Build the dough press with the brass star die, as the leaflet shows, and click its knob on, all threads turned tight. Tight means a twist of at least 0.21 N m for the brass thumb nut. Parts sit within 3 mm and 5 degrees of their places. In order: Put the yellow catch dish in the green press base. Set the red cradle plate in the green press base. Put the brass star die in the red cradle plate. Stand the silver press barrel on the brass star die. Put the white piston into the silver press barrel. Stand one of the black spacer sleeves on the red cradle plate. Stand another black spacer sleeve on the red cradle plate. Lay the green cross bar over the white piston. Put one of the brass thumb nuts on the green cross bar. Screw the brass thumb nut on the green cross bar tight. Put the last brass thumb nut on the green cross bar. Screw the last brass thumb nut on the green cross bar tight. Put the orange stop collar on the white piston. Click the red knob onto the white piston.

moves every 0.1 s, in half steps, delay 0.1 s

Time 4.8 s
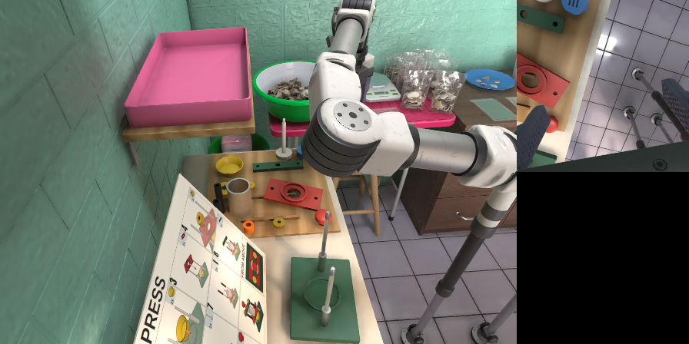C541 R549616439501600507584495554110e526573348

hold
B499498501
B495493504
B490485509
B485478513
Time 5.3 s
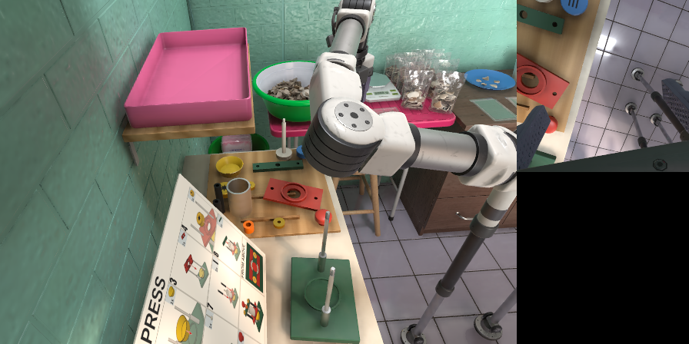C541 R550616440501600507583495555110e528573349

B481471516
B477466519
B474462522
B473459524
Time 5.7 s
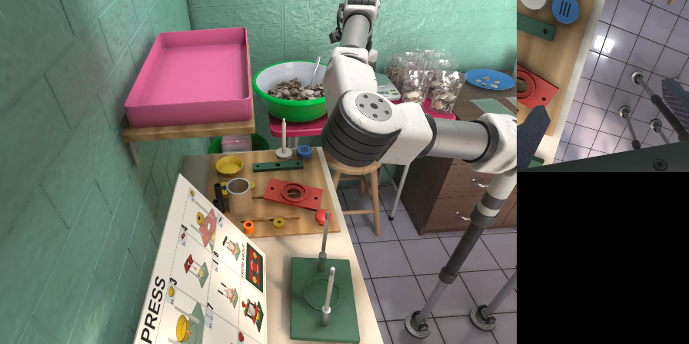C541 R554616447501600507580495559110e537573356

B472458524
B472458524
B473460523
B476463522
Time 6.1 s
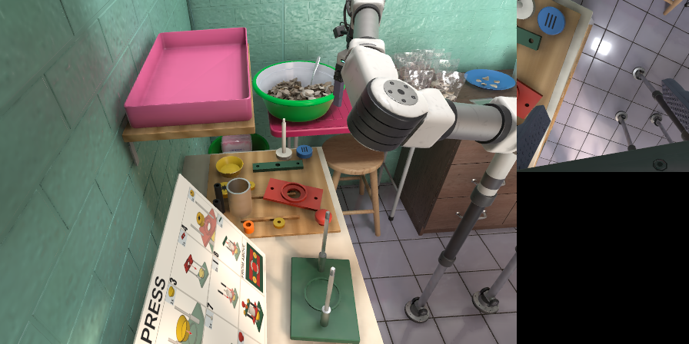C541 R559616457500600507576495565110e548573364

B479468519
B482473516
B486480512
B491487508
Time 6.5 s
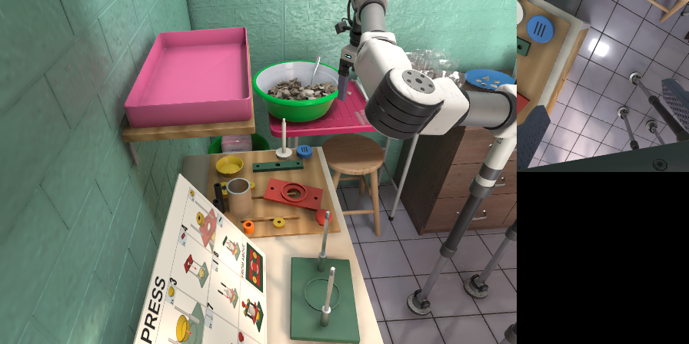C541 R562616464500600507573495568110e555573370

hold
hold
hold
hold
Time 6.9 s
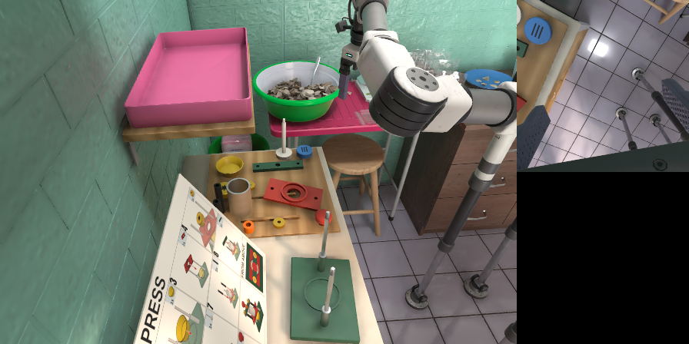C541 R562616464500600507572495569110e556573371

hold
R517486474
R529474449501498503500
R514474443503496508500
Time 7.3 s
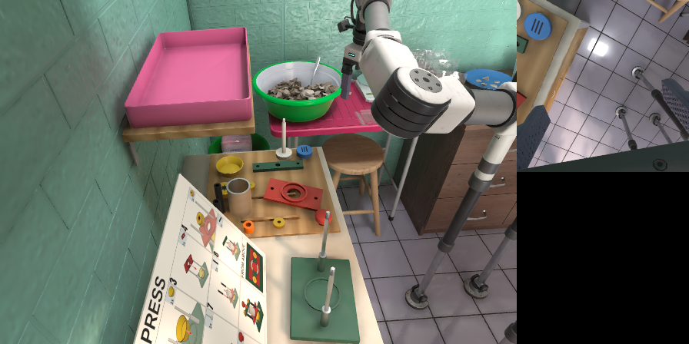C541 R565613459499600507572496569110e558572366

R485484451506492511500
R450492459509490514500
R425498462510488519500
R412504467512486520500
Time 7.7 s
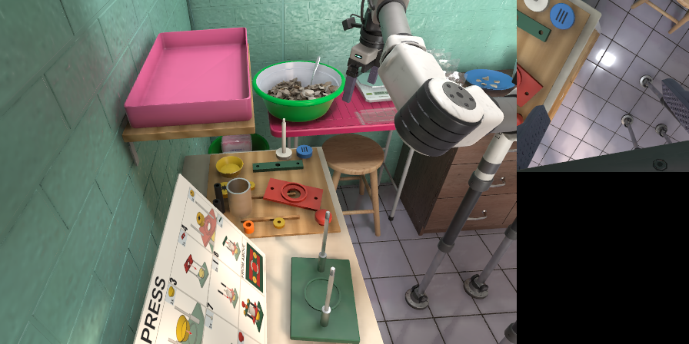C541 R557611450488598513568499574110e563572354

R408512477512486520500e515526461
R398524481512484524500e512530468
R389532486513484527500e510532474
R386538489515482527500e508540475
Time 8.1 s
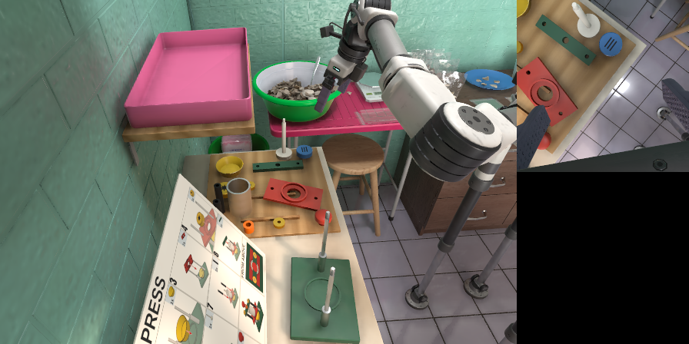C541 R536615445471594519559502581110e566578346

R385542491515482527500
R386546494515482527500
R386546494515484527500
R387546496515484527500
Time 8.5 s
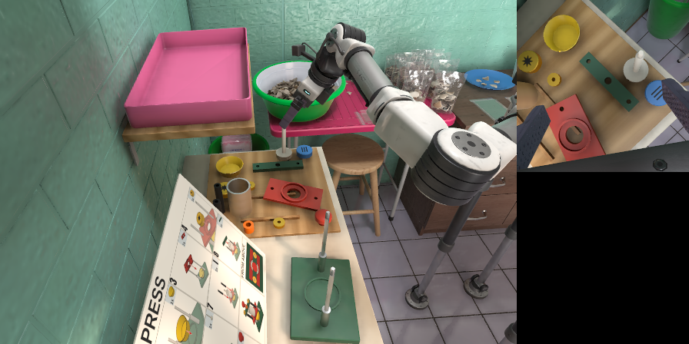C541 R512624444451584523548503588110e567587344

R388546495515482527500
R389546497515482527500
R392546496515484527500
R403542496514486525500
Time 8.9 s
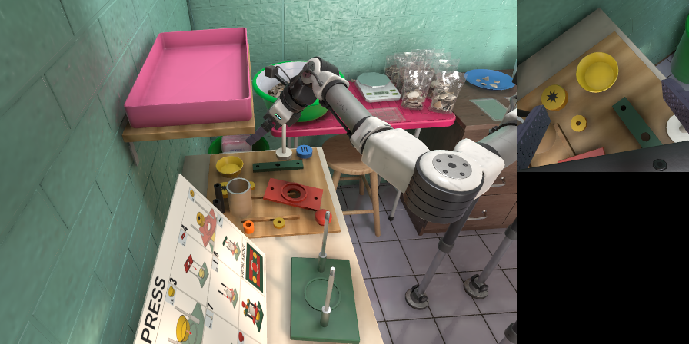C541 R489634442434571524536502593110e565598345

R418534496512486520500
R451520498507492514500
hold
hold
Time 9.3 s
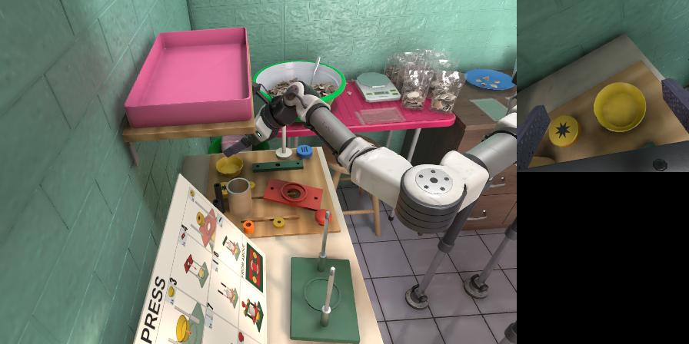C541 R478639441426563524530500595110e565605347

R501500503
hold
hold
R495526507500500500487
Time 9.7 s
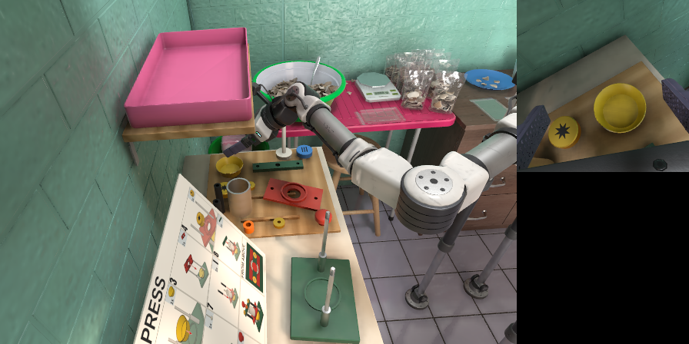C541 R478639442426563524530500595110e565605348

R493552512
R492568516
R492566516
R490564515
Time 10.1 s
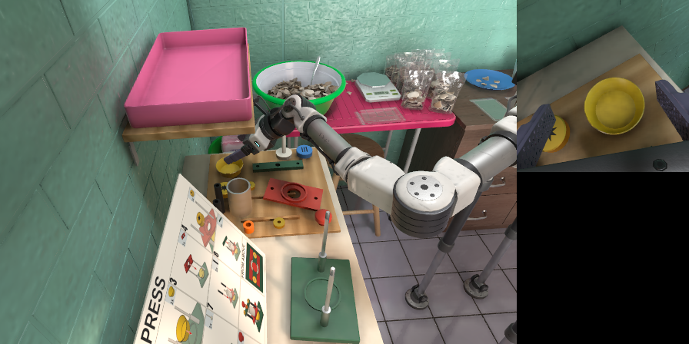C541 R476651444426563524531500595097e564612351

R486562514e494524521
R479554511e494520521
R475544509
R481528505
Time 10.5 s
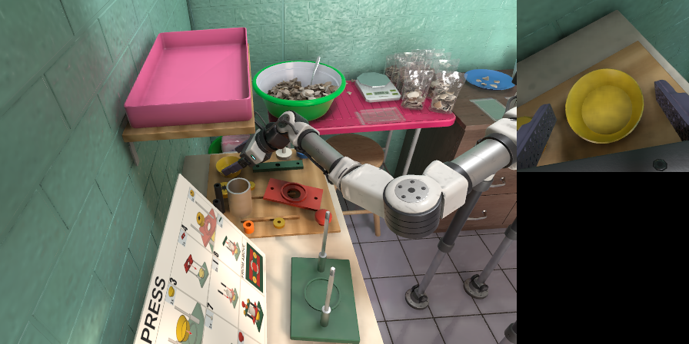C541 R472662447426563524531500595097e563618355

R492514503
R497504501
hold
hold
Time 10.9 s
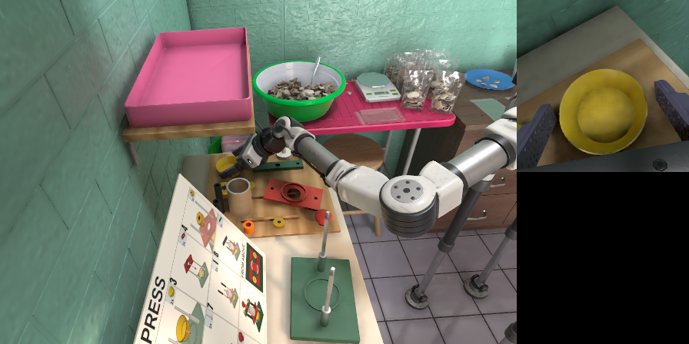C541 R471664447426563524531500595097e563619357

R500498500501500498476
hold
hold
hold
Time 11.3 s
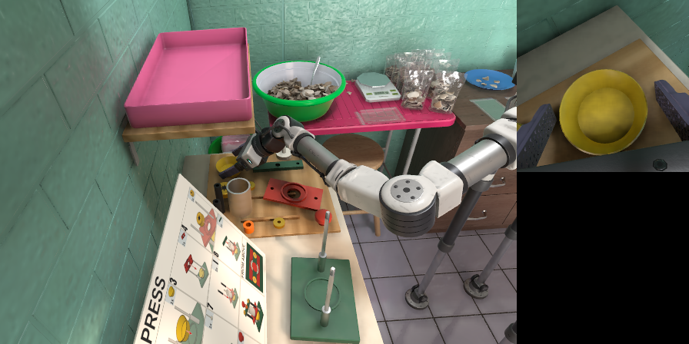C541 R471664447426563524531500595092e563618357

hold
hold
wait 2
R501468498500500500490
R505434493
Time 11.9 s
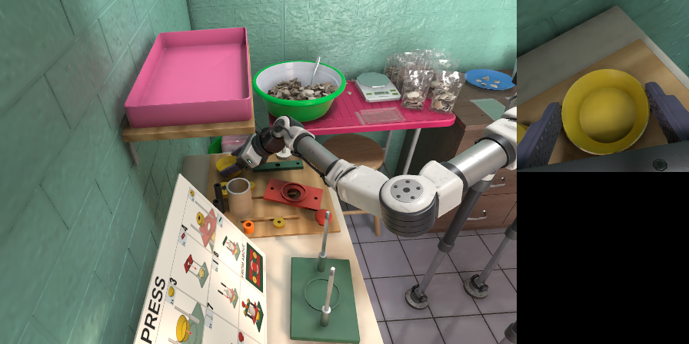C541 R471664447426563524531500595081e562617356

R514414482500498500500
R528416468e512454458
R542424448500498500500e525456441
R555434431500496500500e539462429
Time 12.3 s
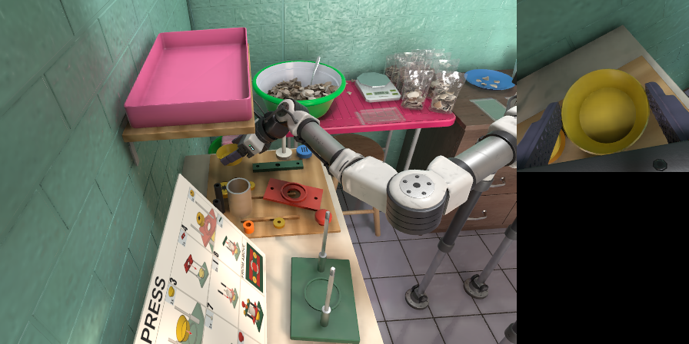C541 R475647442426563523530500595081e565608348

R562442424
R563446422498496499500
R563446422
R563446422500496500500
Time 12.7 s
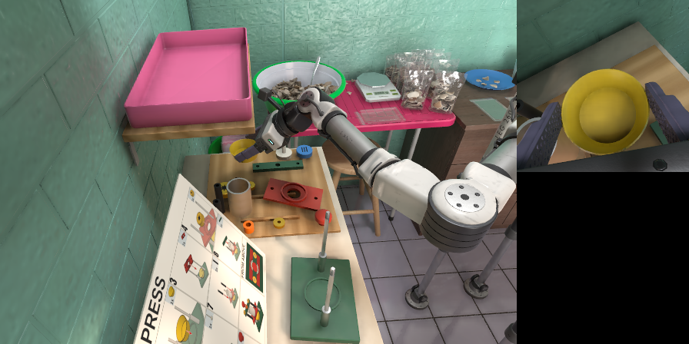C541 R488634427425563521527500596081e576602333

R564446420500496500500
R564448420e580466435
R564446420499496497500
R563446422
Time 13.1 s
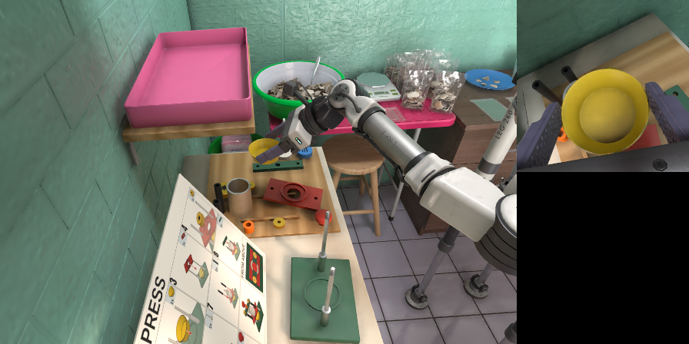C541 R501623410425563519525500597081e592596319

R563448422500496500500
R562448419500496500500
R563450417500496500500
R564456415501496498500
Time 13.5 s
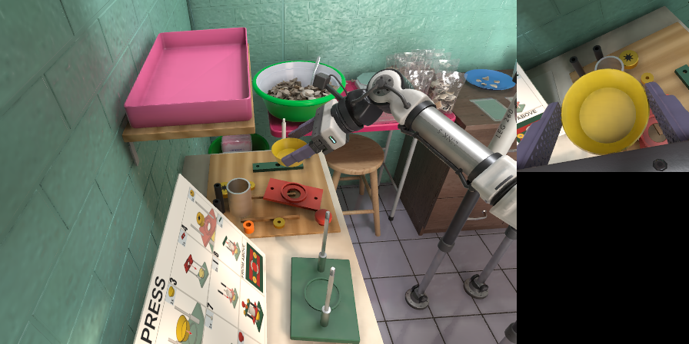C541 R514612394424563517522500598081e613592310

R565466412501496498500
R564476409500496500500
R561490406500494500500
R557506404500494500500
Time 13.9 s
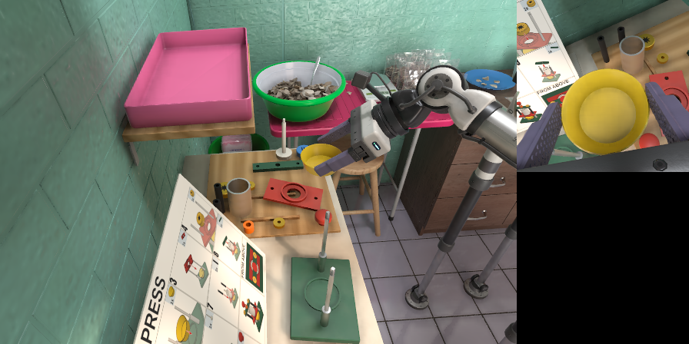C541 R528605375424563515519500598081e638595306

R550520412501494498500
R542530422
R532544429500496500500
R528556429500494500500e580548521
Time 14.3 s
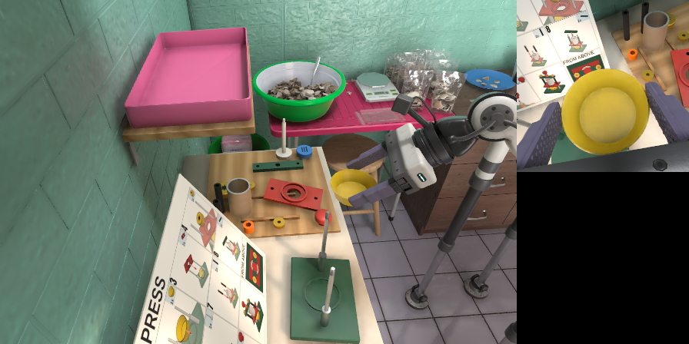C541 R538610358424564512516500599081e658605308

R522572433500494500500
R514586437501494498500
R497598454501494498500
R484600470
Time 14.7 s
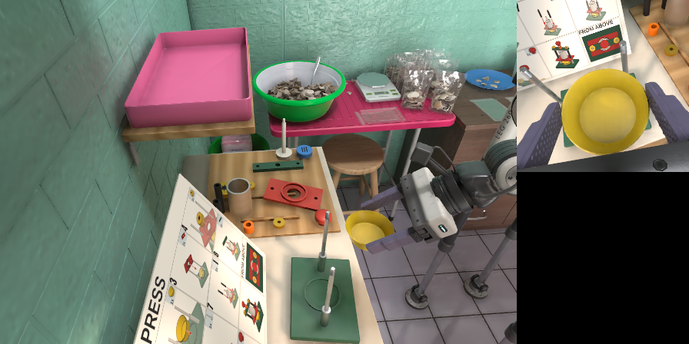C541 R542626344423564509512499599081e670617314

R477588489498496499500
R477568499
R483542504
R490520503
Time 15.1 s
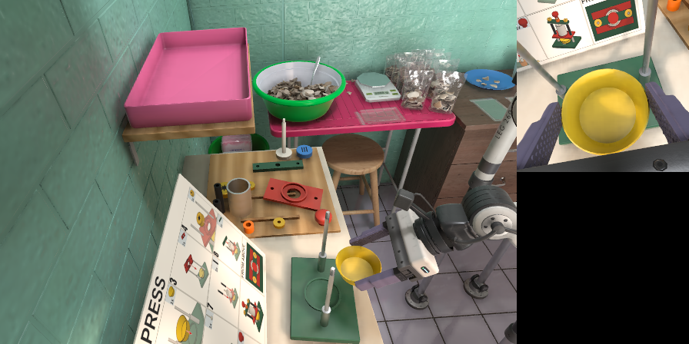C541 R537643342423564507510500600081e668626316

R497508501
hold
hold
hold
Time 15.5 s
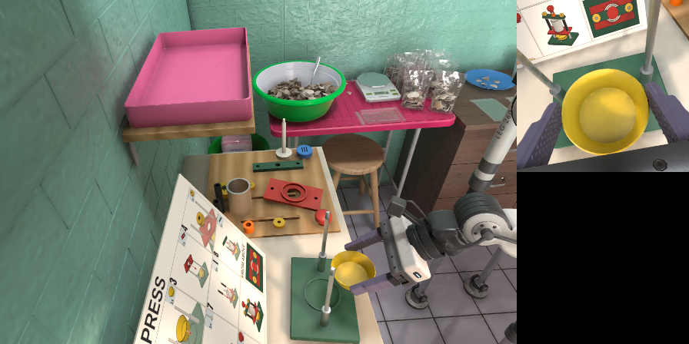C541 R536645342423564507510500600081e667626316

R487524499
R472550500
R465562501
R466556499
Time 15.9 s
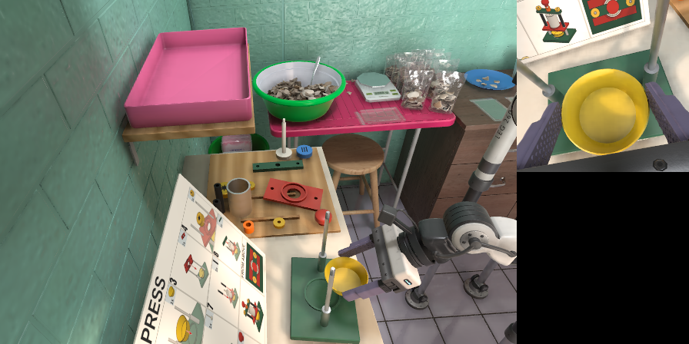C541 R532653342424564507510500600081e664631317

R470540501
R474522500
R476512501
R478510502
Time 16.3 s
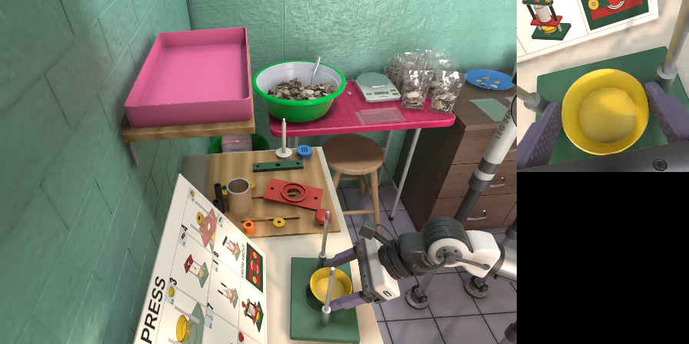C541 R526659342424564507510500600081e658634317

R484512502
R491514501499498502500
R498512499
hold
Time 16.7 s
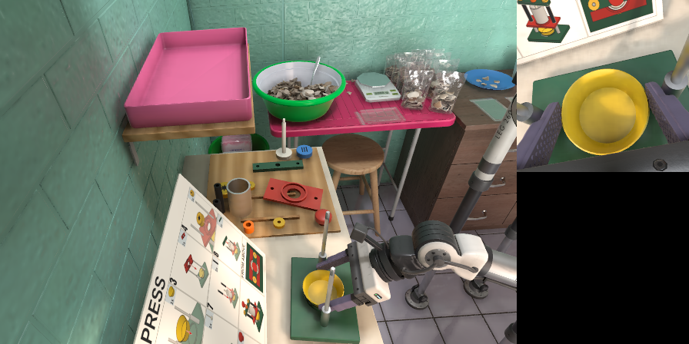C541 R524662343423563507509500600081e656637318

R500500500
hold
R500500500500500500510
R500500500500500500503
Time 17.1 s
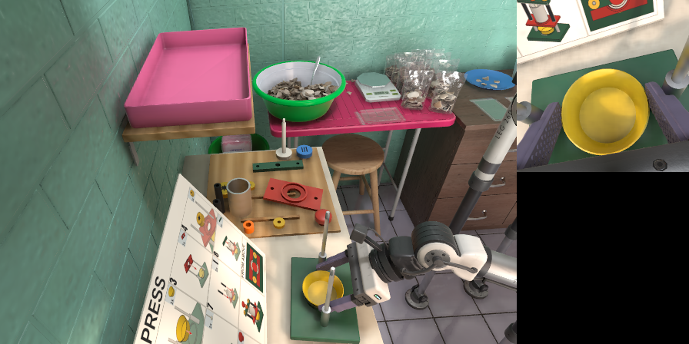C541 R524662343423564506509500600081e656637318

R502500501
R506498500
R513496499
R524490499
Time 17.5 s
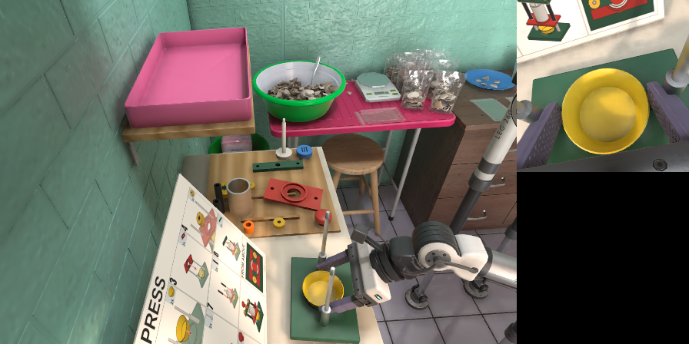C541 R524662343423564506509500600083e657636318

R533482498
R542464502500498500500
R545454511501492498504
R527462536503480499500
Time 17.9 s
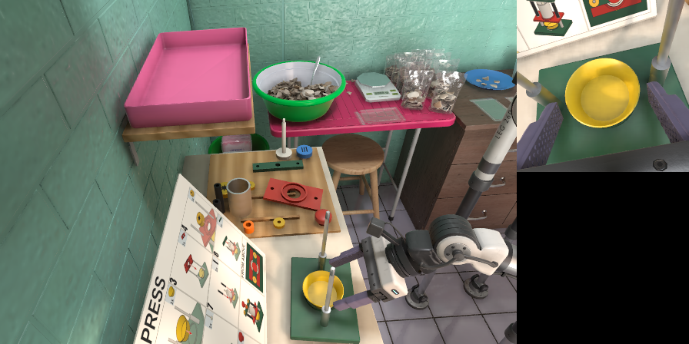C541 R533655343423564505506500600084e664634318

R504478560503470499500
R487492572502464501500
R481498574502462501500
R481500574504460501500
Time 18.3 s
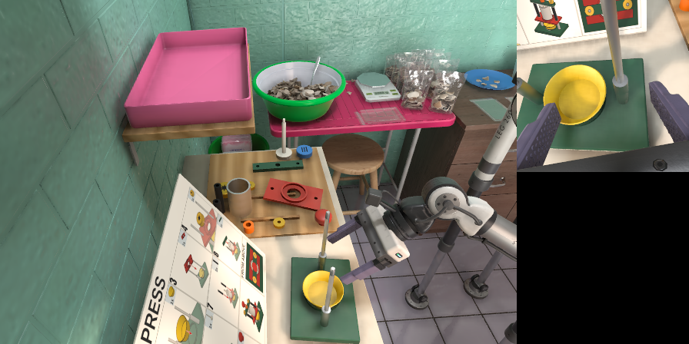C541 R531652357424564488483498598088e651645322

R482500572504462500500e374530519
R485502565503466499500e370456476
R487500555502470501500e368408459
R486498551502472501500e371416479
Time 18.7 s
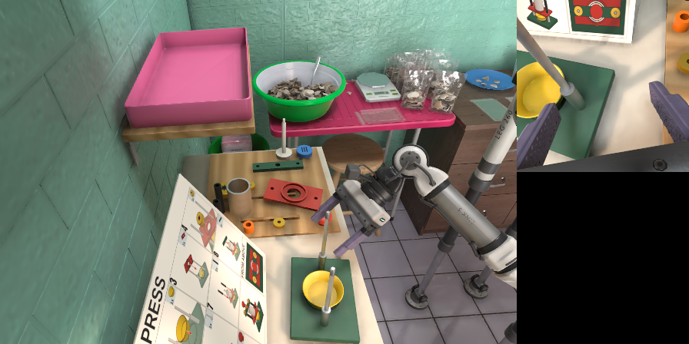C541 R528652371429564471459496591088e624639319

R485500559503470499500e362448517
R484502569503466499500e353464545
R485502570504466501500e359458558
R489502567504468501500e361406553
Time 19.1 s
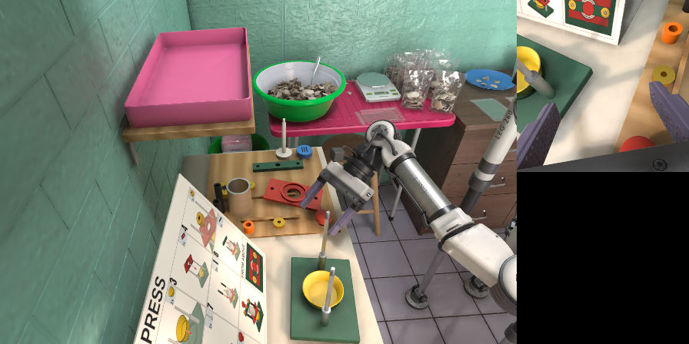C541 R525653384437565457439494579088e595630326

R487500566503468499500e355348561
R485498570503464499500e360332587
R485498576504462500500e383364611
R486500578504460500500e407404620
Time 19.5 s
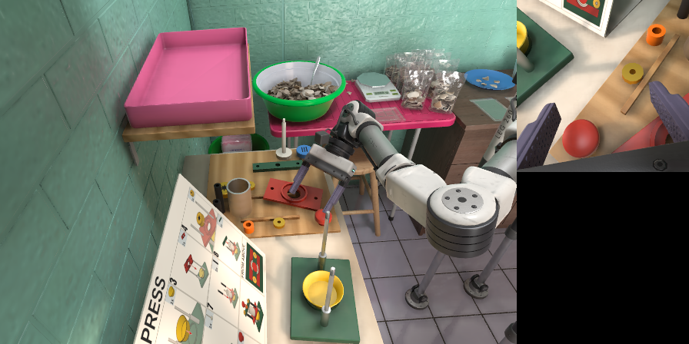C541 R522653398450566444422493562088e567600343

R488500579504462500500
R487500581504462500500e445454618
R489502577504464500500e458460612
R488500573504466501500e469472600
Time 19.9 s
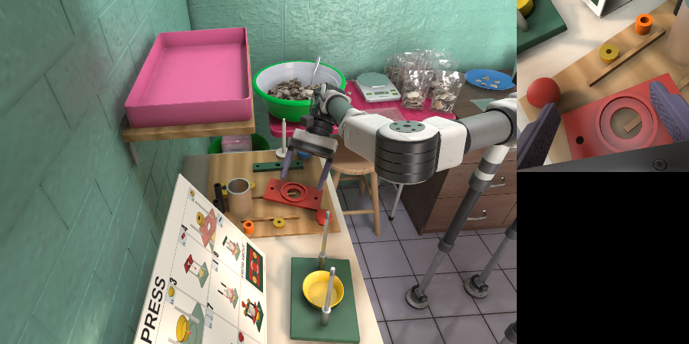C541 R519653415467567434408492537088e555588367

R492502553504474501500e481486574
R496502526e492492536
Re499498508
hold
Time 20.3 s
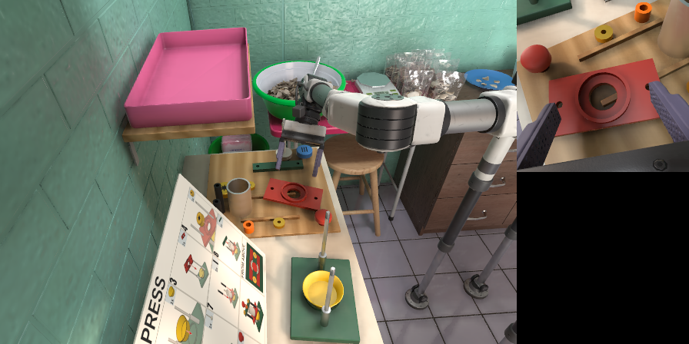C541 R518653422475568431404491526088e552586377

hold
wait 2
R499500497
hold
hold
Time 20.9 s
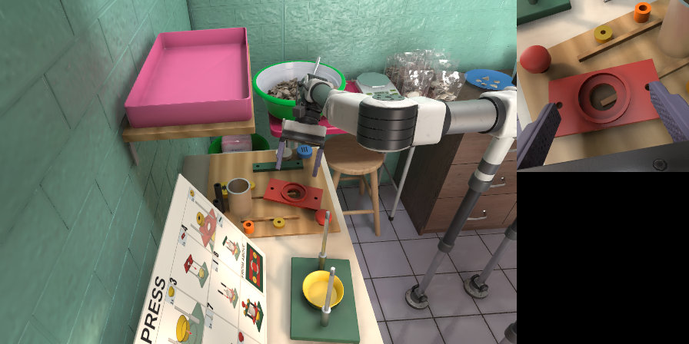C541 R518653421474568431404491526088e552587377

hold
R497522486e501488496
R494542472e503474499
R492548467e503474499
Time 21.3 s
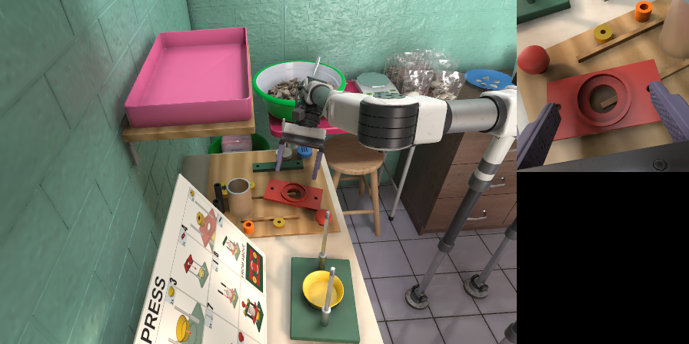C541 R518657419474568431404491527088e553584376

R494542472e502476505
R495530481e502480507
R497514490e501486509
R499504497
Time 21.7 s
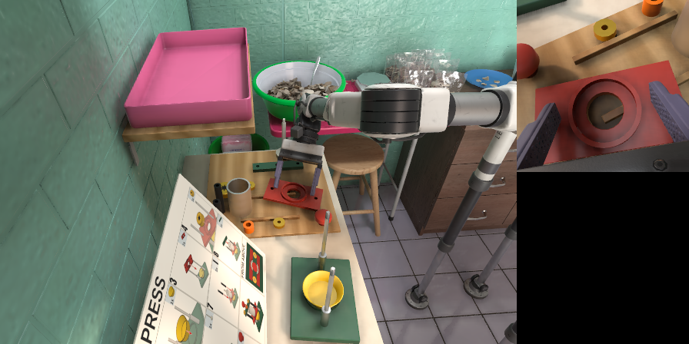C541 R517664414474568431404491527088e553580378

hold
hold
R500500500500500500474
hold
hold
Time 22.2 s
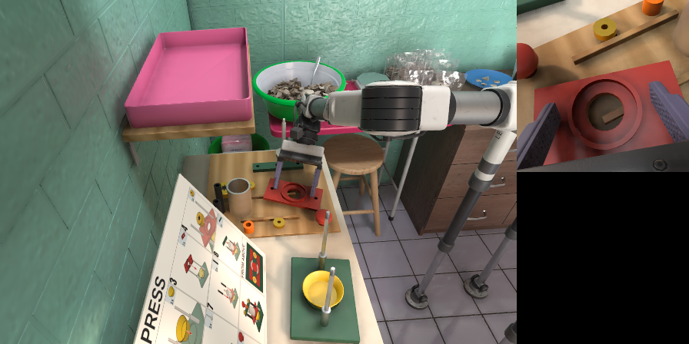C541 R517664414474568431404491527085e553580378

hold
hold
hold
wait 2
R498466499500512500500
